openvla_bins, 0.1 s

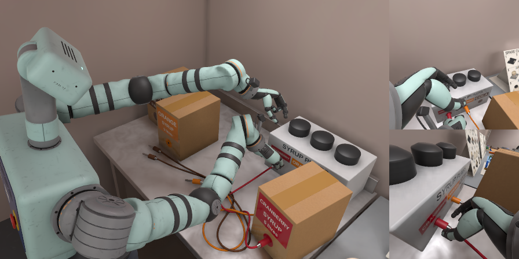R 273 113 1110, 30 40 87, 64 59 -49, 20, tips 13 17 105, 13 61 105, 6 37 62. L 256 -36 964, 43 90 2, -77 37 -52, 17, tips 13 -18 105, 13 -60 105, 5 -37 63. Base. Camera 828, 0 -80 -60

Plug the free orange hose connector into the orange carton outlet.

124 124 119 128 123 116 64 128 128 128 128 128 128 128 128 128 128 128 128 128 128 128 57 128 128 128 128 128 128 128 128 128 128 128 128
